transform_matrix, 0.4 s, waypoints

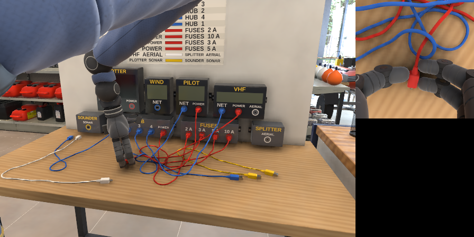R 655 -145 11, 8 -18 -98, -89 -46 2, 11, tips 0 -19 159, 15 13 160, -15 16 160. Base. Camera -102 -538 413, 93 26 -28, 27 -96 0
matrix: 0.449 -0.890 0.075 0.655 -0.871 -0.455 -0.183 -0.145 0.198 0.017 -0.980 0.011; gripper: 0.011; thumb: 0.000 -0.019 0.159; index: 0.015 0.013 0.160; middle: -0.015 0.016 0.160
base: 0.000 0.000 0.000

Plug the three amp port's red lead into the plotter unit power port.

matrix: 0.449 -0.891 0.075 0.655 -0.871 -0.455 -0.185 -0.146 0.199 0.017 -0.980 0.011; gripper: 0.000; thumb: 0.000 0.005 0.143; index: 0.015 -0.005 0.149; middle: -0.015 -0.005 0.149
